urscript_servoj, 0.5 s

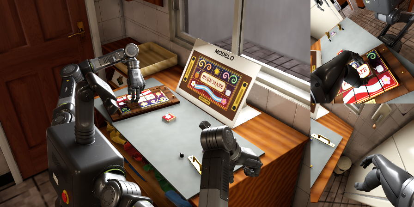R joints 149 83 -99 121 -93 95 -133, 412 -380 1036, 0 0 -100, 98 -20 0, 58, tips 15 10 125, 24 83 125, 7 83 126, -10 40 66, -22 39 60. L joints 122 64 -98 82 129 -105 -72, 444 371 951, -13 16 -98, 20 97 14, 43, tips 15 -17 124, 23 -76 125, 6 -76 125, -10 -43 56, -22 -41 51. Torso joints 163. Base. Camera -189 -882 1811, 44 72 -54, 83 -56 -7
servoj([2.5993, 1.4408, -1.7254, 2.1075, -1.6218, 1.6663, -2.3187]) # right
rq_move(101) # right
set_thumb([0.015, 0.010, 0.125]) # right
set_index([0.024, 0.083, 0.125]) # right
set_middle([0.007, 0.083, 0.126]) # right
set_ring([-0.010, 0.040, 0.066]) # right
set_little([-0.022, 0.039, 0.060]) # right
servoj([2.1338, 1.1168, -1.7132, 1.4248, 2.2470, -1.8278, -1.2652]) # left
rq_move(140) # left
set_thumb([0.015, -0.017, 0.124]) # left
set_index([0.023, -0.076, 0.125]) # left
set_middle([0.006, -0.076, 0.125]) # left
set_ring([-0.010, -0.043, 0.056]) # left
set_little([-0.022, -0.041, 0.051]) # left
set_torso([0.163])
set_base([0.000, 0.000, 0.0000])

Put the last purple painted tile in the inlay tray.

rq_move(100) # right
set_middle([0.007, 0.084, 0.126]) # right
set_little([-0.021, 0.039, 0.060]) # right
servoj([2.1205, 1.1174, -1.7182, 1.4257, 2.2335, -1.8395, -1.2849]) # left
rq_move(178) # left
set_thumb([0.016, -0.029, 0.122]) # left
set_index([0.023, -0.069, 0.124]) # left
set_middle([0.006, -0.069, 0.124]) # left
set_ring([-0.010, -0.043, 0.055]) # left
set_little([-0.021, -0.041, 0.051]) # left
